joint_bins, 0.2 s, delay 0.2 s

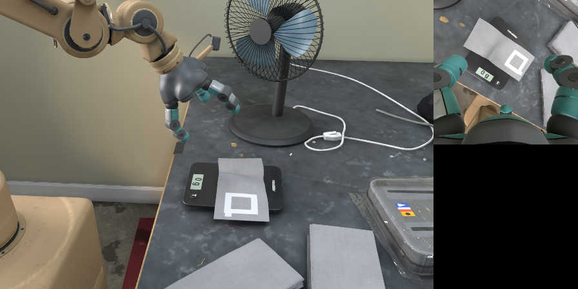R joints 61 -6 123 -8 59 115, 232 -411 214, 15 -51 -84, -99 -14 -9, 111, tips 0 -66 119, 57 33 120, -57 33 120. Torso joints 22. Camera -526 -478 583, 86 5 -51, 6 -100 1

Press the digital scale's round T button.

128 126 123 128 128 129 214 128 128 128 128 128 128 128 128 128 128
